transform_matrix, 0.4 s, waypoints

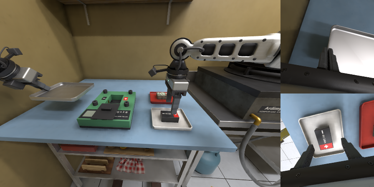R 396 -248 73, 1 -1 -100, 94 -34 1, 72. L 633 267 118, 60 -23 -77, -35 -93 0, 2. Base. Camera 127 -28 292, 85 -27 -46, -31 -95 0
right matrix: 0.343 0.939 0.012 0.396 0.939 -0.343 -0.008 -0.248 -0.003 0.014 -1.000 0.073; gripper: 0.072
left matrix: 0.719 -0.355 0.597 0.633 -0.271 -0.935 -0.229 0.267 0.639 0.003 -0.769 0.118; gripper: 0.002
base: 0.000 0.000 0.000

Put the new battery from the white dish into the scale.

right matrix: 0.345 0.939 0.006 0.392 0.939 -0.345 -0.005 -0.246 -0.002 0.007 -1.000 0.073
left matrix: 0.720 -0.355 0.596 0.633 -0.267 -0.935 -0.234 0.267 0.641 0.009 -0.768 0.119; gripper: 0.000
